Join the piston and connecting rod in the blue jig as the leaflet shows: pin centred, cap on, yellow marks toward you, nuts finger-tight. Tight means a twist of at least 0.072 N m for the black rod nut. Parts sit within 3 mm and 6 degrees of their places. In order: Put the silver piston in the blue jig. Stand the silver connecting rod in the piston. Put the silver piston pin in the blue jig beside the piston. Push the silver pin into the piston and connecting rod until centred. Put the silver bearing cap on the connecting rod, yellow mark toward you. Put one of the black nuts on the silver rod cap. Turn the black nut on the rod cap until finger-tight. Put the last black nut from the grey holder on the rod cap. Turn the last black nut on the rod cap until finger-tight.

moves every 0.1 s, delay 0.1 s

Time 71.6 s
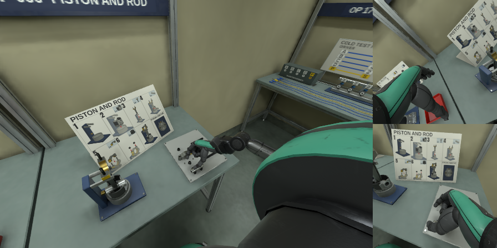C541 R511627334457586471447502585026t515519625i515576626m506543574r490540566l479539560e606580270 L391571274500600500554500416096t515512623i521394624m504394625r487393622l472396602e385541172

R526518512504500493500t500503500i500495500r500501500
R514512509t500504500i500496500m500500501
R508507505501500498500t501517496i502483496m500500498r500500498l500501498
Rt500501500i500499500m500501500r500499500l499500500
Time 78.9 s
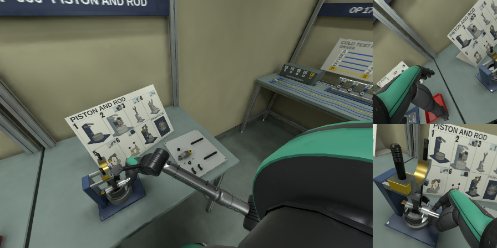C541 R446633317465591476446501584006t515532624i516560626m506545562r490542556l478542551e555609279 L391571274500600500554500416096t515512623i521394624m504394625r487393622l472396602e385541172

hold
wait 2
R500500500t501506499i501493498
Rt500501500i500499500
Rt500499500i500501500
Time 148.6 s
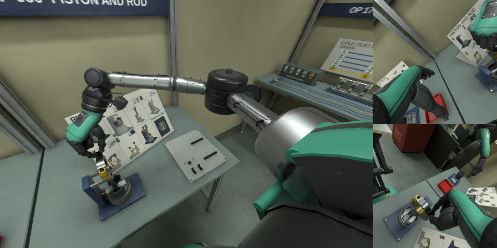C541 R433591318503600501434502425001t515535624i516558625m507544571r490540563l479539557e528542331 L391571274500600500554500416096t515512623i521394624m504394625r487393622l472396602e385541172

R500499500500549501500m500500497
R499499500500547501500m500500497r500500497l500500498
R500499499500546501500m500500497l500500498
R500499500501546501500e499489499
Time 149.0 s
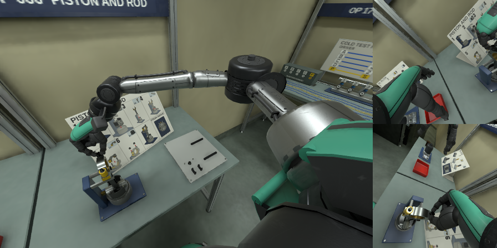C541 R433592318503600499401502483001t515535624i517558625m507544568r490540560l479540554e538534333 L391571274500600500554500416096t515512623i521394624m504394625r487393622l472396602e385541172

R500498500501548501500m500500497r500501498l500501498
R499498500501550501500
R499498500501552500500
R499499500501552500500m500501498r499501499l500501499
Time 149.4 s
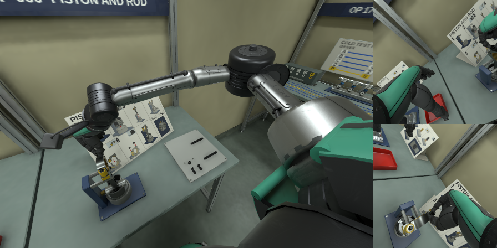C541 R433591318501600499412501547001t515535624i517558625m507544564r490541558l479541552e536530332 L391571274500600500554500416096t515512623i521394624m504394625r487393622l472396602e385541172

R499498500501553500500e457497488
R500498500500553500500e455493484
R500498500500553499500r500501499
R501498500501547499500e460498481
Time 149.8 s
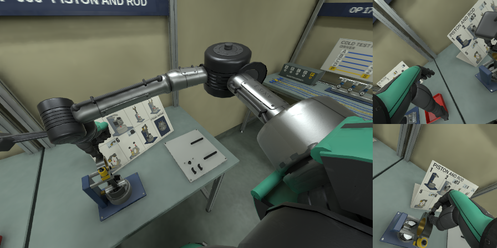C541 R433591318500600499464500593001t515535624i517558625m507545563r490542557l478541551e520529328 L391571274500600500554500416096t515512623i521394624m504394625r487393622l472396602e385541172

R501498500501537499500
R501498500501524499500
R500498500500513499500
hold
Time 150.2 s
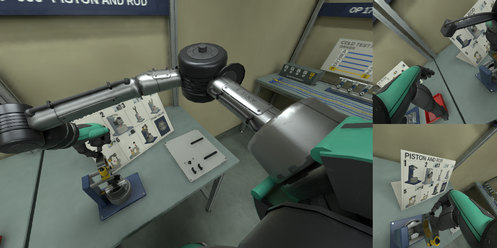C541 R433590319500600501516499599001t515535624i517558625m507545563r490543556l478542551e509529322 L391570274500600500554500416096t515512623i521394624m504394625r487393622l472396602e386541172

hold
R501498500500501500500t504516495
hold
R500499500
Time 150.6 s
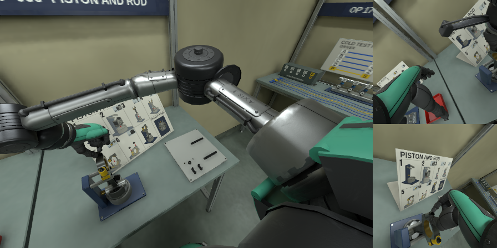C541 R433590318500600501520499598001t515535624i517558625m507545563r490543556l478542551e507530322 L391570274500600500554500416096t515512623i521394624m504394625r487393622l472396602e385541172

Rt503513496i501488496
R500498500t501505499i500495499
R500497500500499500500t500499500i500501500
R500497500500495500500
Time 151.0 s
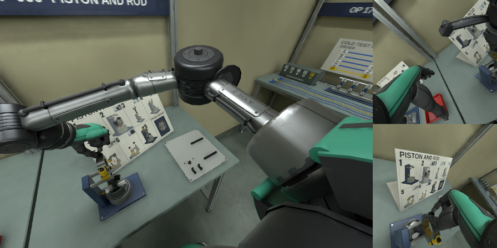C541 R433590318500600501521499598002t515535624i516558625m507545562r490543556l478542551e507530322 L391570274500600500554500416096t515512623i521394624m504394625r487393622l472396602e385541172

R500498500500488500500t500499499i501502499
R500499500499472499500t500498500i500502500
R500500500499457499500t500497500i500503500e533492516
R501500500500449500500i499502500m500499503r500499502l500499501
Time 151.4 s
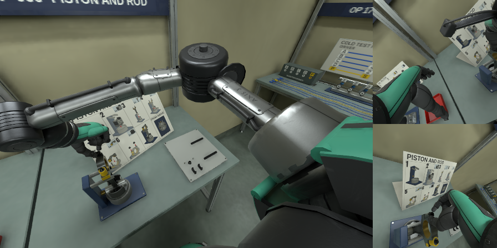C541 R433590319501600500502500600005t515533624i517560625m507545562r490543556l478542551e511529324 L391571274500600500554500416096t515512623i521394624m504394625r487393622l472396602e385541172

R501500500500447501500t500498500i499502500m500499506r500499504l500499503
R501500499499447500500i499502500r500497505l501497504e545501515
R500500499499447500500t500499500m500500504r500499506l501499505
R500500499499447500500r500500504
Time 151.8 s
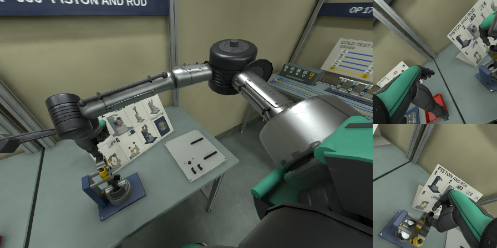C541 R432590318501600500436501577008t515530624i516563625m507544567r490541560l478540554e527528330 L391571274500600500554500416096t515512623i521394624m504394625r487393622l472396602e385541172

R500501500499448501500m499500502r500501503l500500503e529508506
R500499501499450501500m499500502r500500502
R500499500499452501500m500500502r500500502l500500502
R500500500499453500500i499500500m500500502
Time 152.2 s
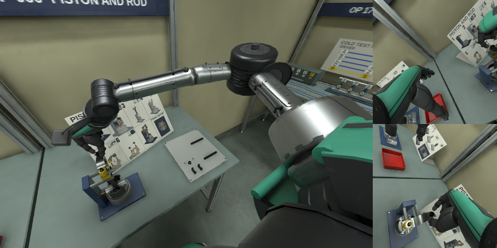C541 R433590318502600500401502517009t515530624i516564625m506544570r490541564l478539558e538530332 L391571274500600500554500416096t515512623i521394624m504394625r487393622l472396602e385541172

R500500500499452500500m500500502r500500501
R500500499499451500500m500500502
R500501499499449500500m500500502
R500501499499447500500m500500502e461515491
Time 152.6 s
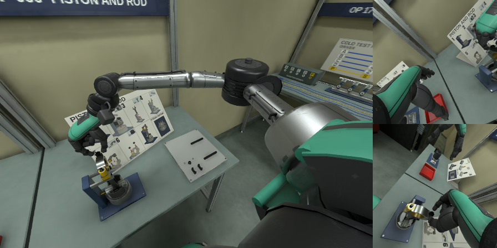C541 R433590318502600501412503453009t515530624i515564625m506543572r490541566l478539559e535539333 L391571274500600500554500416096t515512623i521394624m504394625r487393622l472396602e385541172

R500501500499446500500
R500501499499451500500
R500501499499463499500
R500500499500476499500
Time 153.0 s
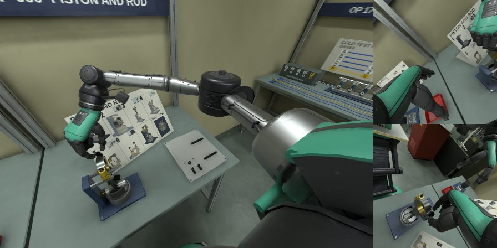C541 R433590318501600500464500407009t515530624i515564625m506543574r490540566l478539559e519544328 L391571274500600500554500416096t515512623i521394624m504394625r487393622l472396602e385541172

R500500500501488499500
R501500500501495500500
hold
hold
